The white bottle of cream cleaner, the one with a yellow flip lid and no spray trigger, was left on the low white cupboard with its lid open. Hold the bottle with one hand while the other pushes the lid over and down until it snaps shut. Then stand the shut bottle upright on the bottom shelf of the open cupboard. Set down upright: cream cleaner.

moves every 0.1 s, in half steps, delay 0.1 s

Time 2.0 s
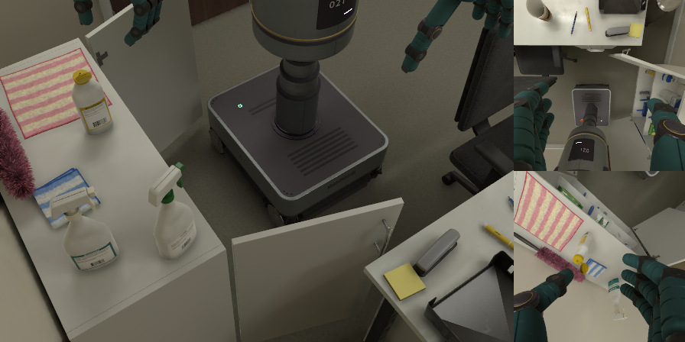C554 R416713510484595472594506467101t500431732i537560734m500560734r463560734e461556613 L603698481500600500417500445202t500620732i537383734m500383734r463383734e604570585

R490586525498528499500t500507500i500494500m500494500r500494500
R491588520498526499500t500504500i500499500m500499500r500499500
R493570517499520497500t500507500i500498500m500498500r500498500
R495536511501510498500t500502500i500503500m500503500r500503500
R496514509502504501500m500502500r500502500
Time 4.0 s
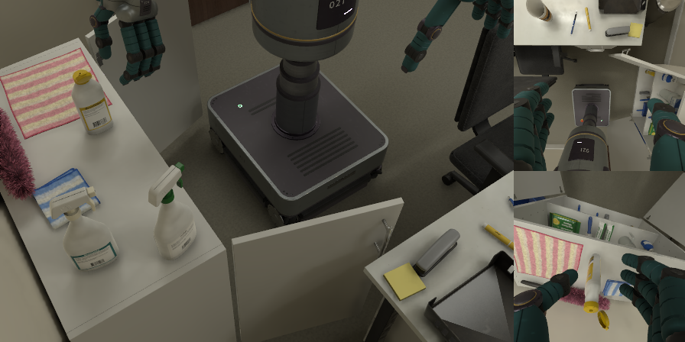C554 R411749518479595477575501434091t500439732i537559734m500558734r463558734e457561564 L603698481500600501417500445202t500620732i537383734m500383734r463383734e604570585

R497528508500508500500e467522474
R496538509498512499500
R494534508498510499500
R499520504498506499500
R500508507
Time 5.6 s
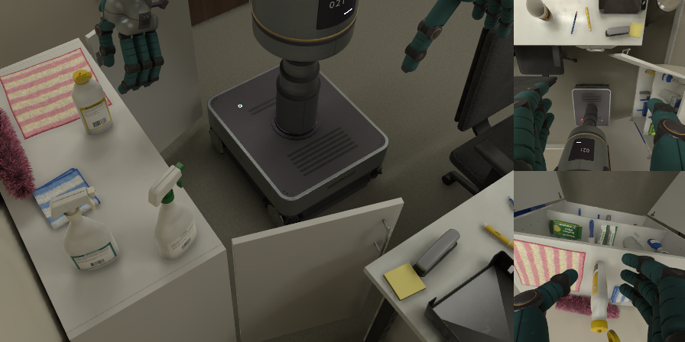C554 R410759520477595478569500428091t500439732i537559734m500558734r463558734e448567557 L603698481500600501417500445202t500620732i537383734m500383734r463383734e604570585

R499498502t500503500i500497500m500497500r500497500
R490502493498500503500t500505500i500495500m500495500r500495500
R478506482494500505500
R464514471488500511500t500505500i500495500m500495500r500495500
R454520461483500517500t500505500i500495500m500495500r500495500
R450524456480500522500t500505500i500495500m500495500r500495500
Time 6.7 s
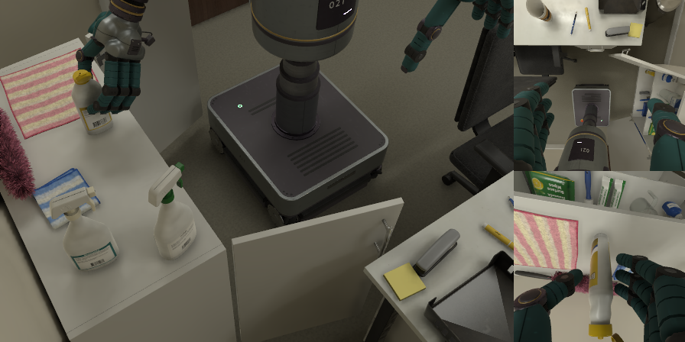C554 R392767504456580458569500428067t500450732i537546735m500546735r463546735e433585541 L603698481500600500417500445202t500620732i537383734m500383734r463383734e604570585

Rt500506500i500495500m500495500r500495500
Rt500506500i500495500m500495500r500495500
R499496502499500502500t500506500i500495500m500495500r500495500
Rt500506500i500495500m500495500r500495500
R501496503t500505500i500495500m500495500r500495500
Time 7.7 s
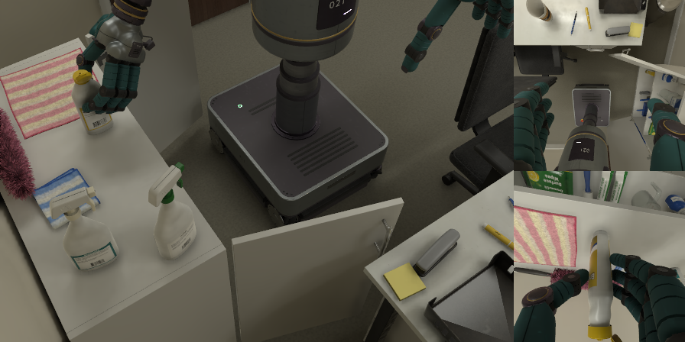C554 R392768503454577456569500428044t500464732i537533735m500536735r463531734e430589539 L603698481500600501417500445202t500619732i537383735m500383735r463383735e604570585

Ri500500499r500495500 Lt500388512i500572516m500572516r500572516
Rt500503499i500498499m500498499r500500499 Lt500350484i500588512m500588512r500588512
Rt500505498i500496499r500500499 Lt500365463i500583503m500583503r500583503
Rt500505499 Li500546498m500546498r500546498
Rt500504499r500499500 Lt500456472i500510500m500509500r500510500
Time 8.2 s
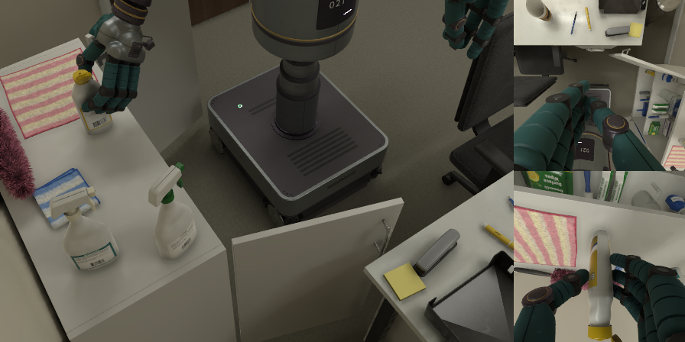C554 R391768503454577456569500428043t500464732i537533734m500536734r463530734e430589539 L603698481500600501417500445000t500479735i537476749m500460752r463476749e604570585

Rm500498500 Lt500474483i500499500m500515499r500499500
Rt500503499 Lt500487489i500505487m500545481r500505487
Lt500510498i500512459m500539455r500512459
Lt500529502i500502433m500532431r500502433
Lt500529502i500492443m500525434r500492443
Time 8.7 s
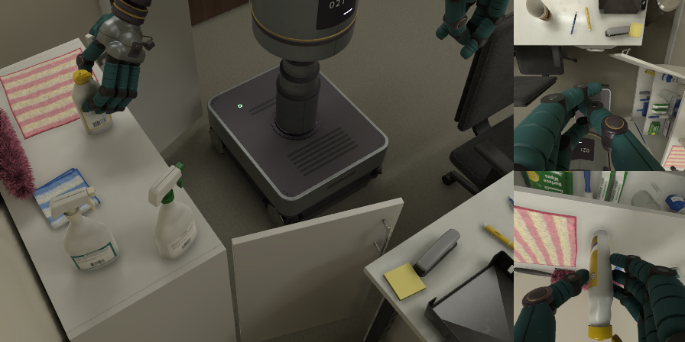C554 R391768503454577456569500427043t500465732i537533735m500536735r463530734e430589539 L603698481500600501417500445000t500468725i537496723m500453739r463496723e604570585

Lt500531509i500486465m500532446r500486465
Lt500513502i500491488m500515471r500491488
Lt500510501i500495495m500499494r500495495
Lt500507502i500498497m500499494r500498497
Rt500507498i500495499m500496499r500496499 Lt500506503m500502493
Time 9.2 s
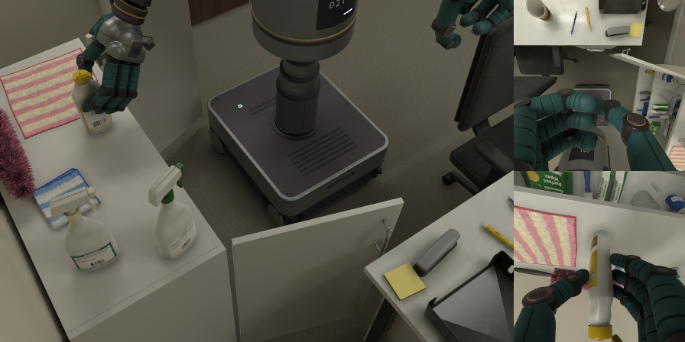C554 R391768503454577456569500427043t500465732i537533735m500536735r463530734e430589539 L603698481500600501417500445000t500498728i537483674m500478680r463483674e604570585

Rt500515496i500491498m500492498r500493498 Lt500502502
Rt500520493i500488497m500489497r500490497
Lt500499501m500501499
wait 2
R501484503 L489498502499504502500m500501500
R503470502500498500500 L473500501497508505500t500499500m500502499
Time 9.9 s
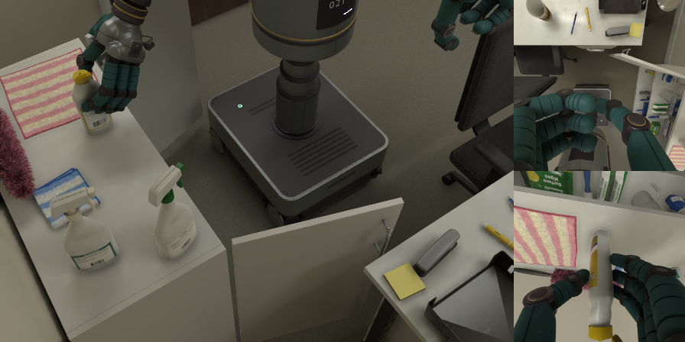C554 R391768503454577456569500427041t500466732i537532735m500535735r463529734e430589539 L603698481500600501417500445000t500501732i537483673m500481674r463483673e604570585

R511450495499492502500 L448500501494512508500
R525436488499484502500 L430502500492518512500
R541450480500474500500e522466535 L410504496491524513500
R549474471500468500500e504490519 L403506496490526515500
R553490466497464501500e495504504 L395506493490526518500
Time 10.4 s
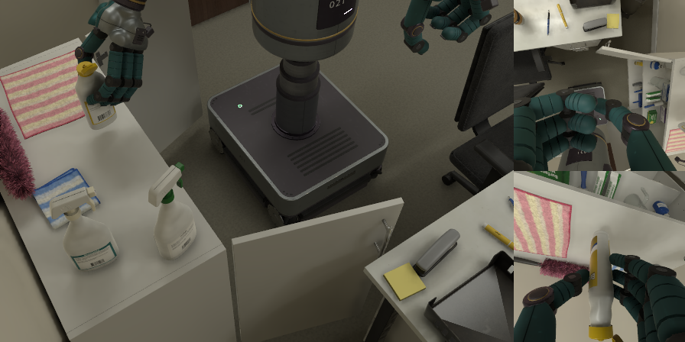C554 R398757499461577450579500438041t500466732i537532735m500535735r463529734e437579547 L585699479491599496409490460000t500500731i537483673m500483673r463483673e604569586

R555492463497462501500e496506502 L395506490489526519500
R558492465498462499500e495506504 L396506492489526519500
R557490467498464499500e496506502 L399504495489526519500
R556490465498464499500e496506499 L397504494489526519500
R555490463498464499500e496508499 L397506494489526519500
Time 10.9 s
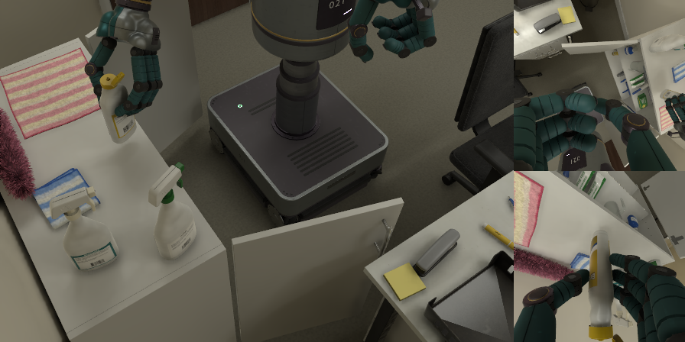C554 R413757488480577440595500469041t500466732i537532735m500535735r463529734e437578548 L556702476475596492405474485000t500500731i537483673m500483673r463483673e604571583

R555490463498462499500e496506499 L395506493489528519500
R556490465498462499500e494510498 L396506492489528519500
R554490464497464501500e493508495 L396506492489526519500
R556490465498464499500 L398506493488526521500
R558490462498462499500 L398506493488526521500
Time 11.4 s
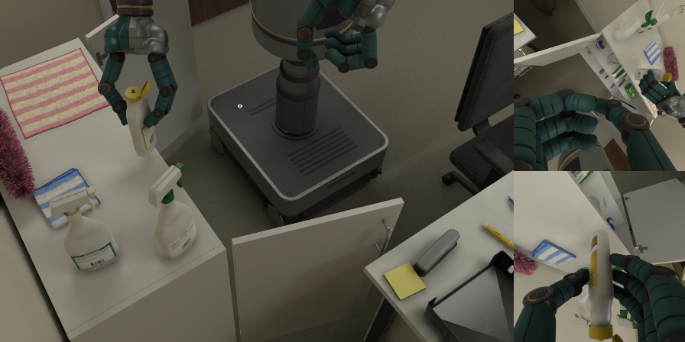C554 R429756477501577436600500503041t500466732i537532735m500535735r463529734e437578548 L526705473459591492409460512000t500500731i537483673m500483673r463483673e604578575

R555490463498462499500 L396506492488526521500
R555490463498464499500 L396506492489526519500
R554490464498466499500 L398508490489524519500
R553490466498466499500 L399510491491524520500
R549490468498468499500 L405516490490522518500e491572440
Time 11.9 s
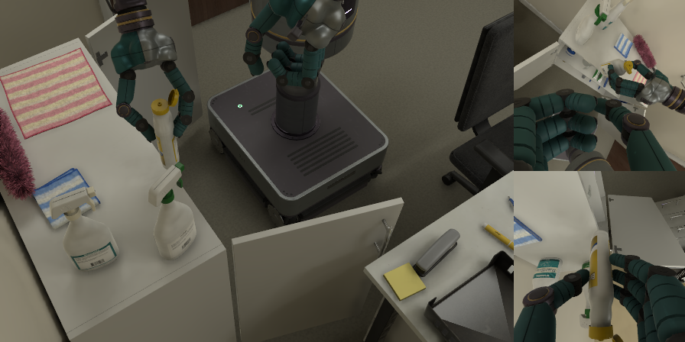C554 R444756466523577441593500536041t500466732i537532735m500535735r463529734e437580546 L498707470444583497423449538000t500500731i537483673m500483673r463483673e602589562

R541490472497472501500 L416528488493516514500e484570445
R532490478497478501500 L430538488494510513500
R522490489498486499500 L446542490
R513492495497492498500 L461540490497500505500
R507492500 L476528493
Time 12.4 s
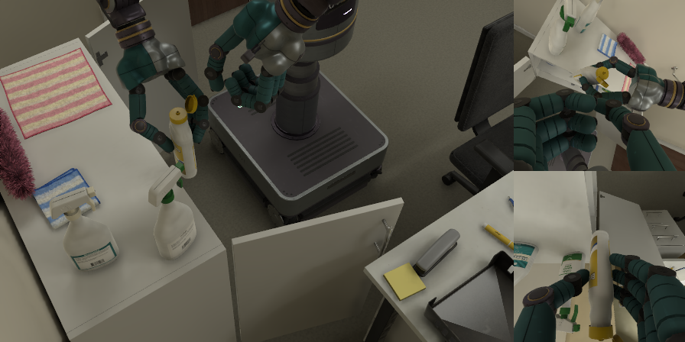C554 R454755460535577447583500555041t500466732i537532735m500535735r463529734e437582542 L478717467437578502433445549000t500500731i537483673m500483673r463483673e596605550

R501492503498500499500 L488518496
L497506501
hold
hold
hold
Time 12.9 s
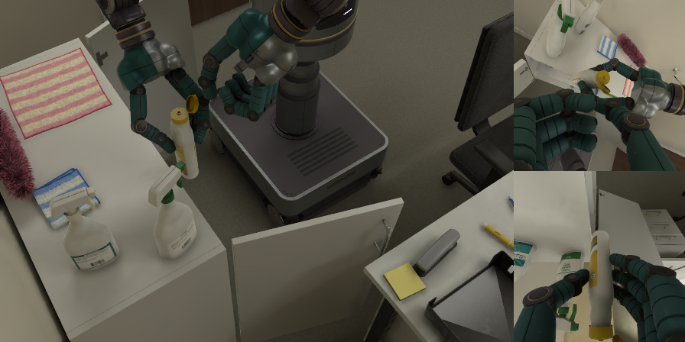C554 R454755460536577447583500556041t500466732i537532735m500535735r463529734e436582542 L475721465437577501433444549000t500500731i537483673m500483673r463483673e593609547

hold
hold
R502492504 L501494506
L503492507
R502492504
hold
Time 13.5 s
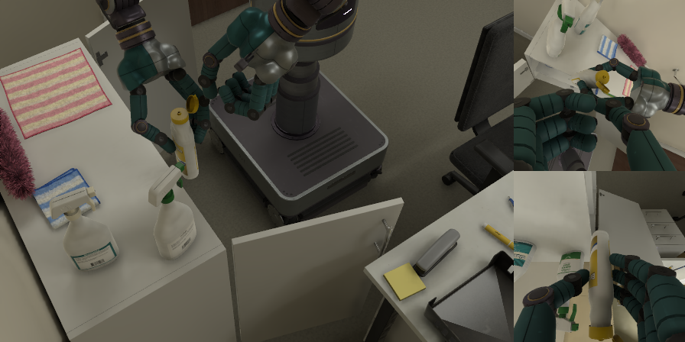C554 R454755460536577447583500556041t500466732i537532735m500535735r463529734e436582542 L475720466437577501433444549000t500500731i537483673m500483673r463483673e594608547

hold
L492498502
L482498497499502502500
L469500493
L459500489
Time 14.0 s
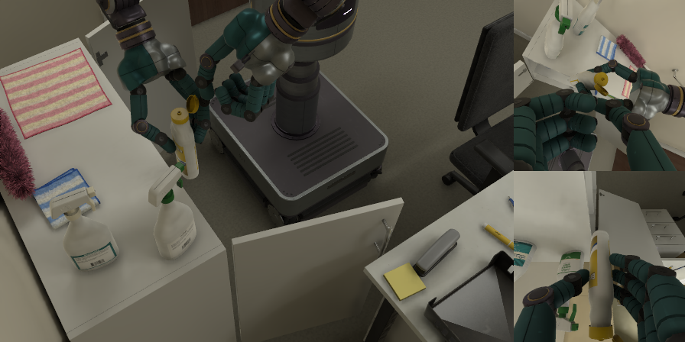C554 R454755460536577447583500556041t500466732i537532735m500535735r463529734e436582542 L473721465436577501434444550000t500500731i537483673m500483673r463483673e592609546

L456498486
L459496486
L460490487
L465488488
L468492490
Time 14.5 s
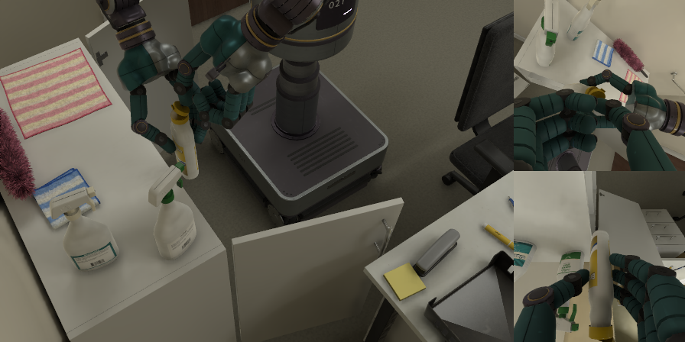C554 R454755459536577447583500556041t500466732i537532735m500535735r463529734e436582542 L461720460436577502434444550000t500500731i537483673m500483673r463483673e582614543

L474500492
L481506496
L491508499
R502492504 L498510503
L502506504
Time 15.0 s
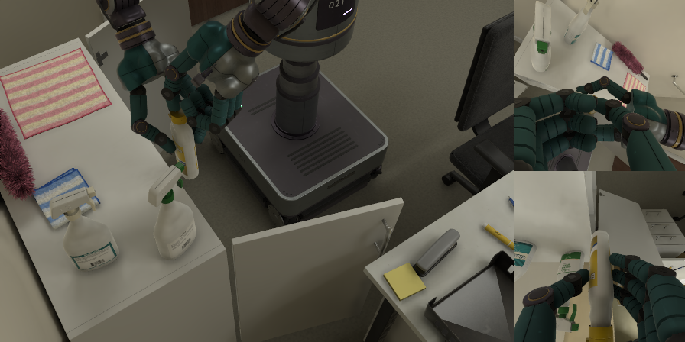C554 R454755460536577447583500556041t500466732i537532735m500535735r463528734e436582542 L456722458436577501434444550000t500500731i537483673m500483673r463483673e575618542

hold
Lt500499501
hold
hold
L499490504
